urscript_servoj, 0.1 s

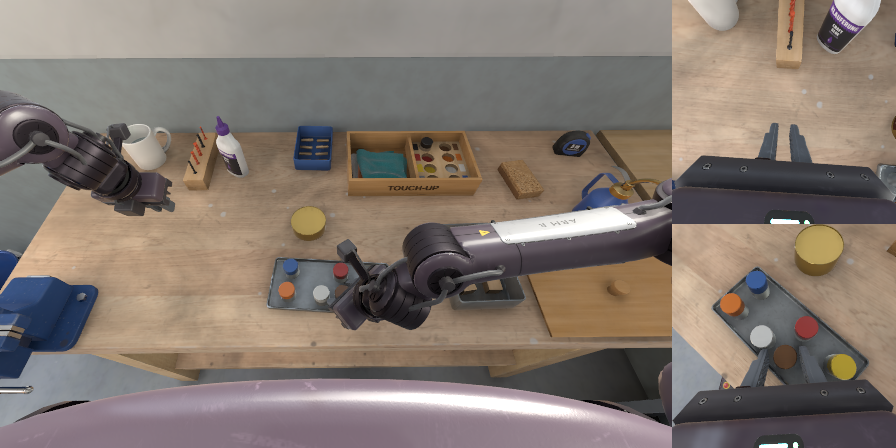R joints 75 39 -107 130 -47 -44 117, 344 -12 34, 36 35 -87, 70 -71 0, 43. L joints 77 75 -82 106 -69 -14 118, 509 361 105, 33 -1 -94, -1 -100 0, 16. Torso joints 791. Base. Head 0 56. Camera 126 2 609, 56 0 -83, 0 -100 0
servoj([1.3066, 0.6864, -1.8685, 2.2730, -0.8230, -0.7750, 2.0458]) # right
rq_move(156) # right
servoj([1.3484, 1.3057, -1.4312, 1.8579, -1.2104, -0.2454, 2.0614]) # left
rq_move(219) # left
set_torso([0.791])
set_base([0.000, 0.000, 0.0000])
set_head([-0.0006, 0.9782])

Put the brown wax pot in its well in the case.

servoj([1.3075, 0.6856, -1.8667, 2.2719, -0.8274, -0.7713, 2.0485]) # right
rq_move(193) # right
